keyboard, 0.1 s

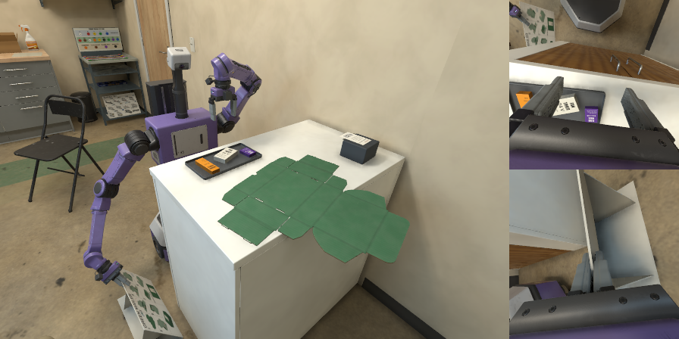R -596 1203 819, 69 69 -19, -66 50 -56, 7. L -122 409 1117, 0 100 0, 79 0 61, 94. Base. Camera 1442, 2 52 85, 100 -4 0

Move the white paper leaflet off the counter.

R> a1 j1 z40
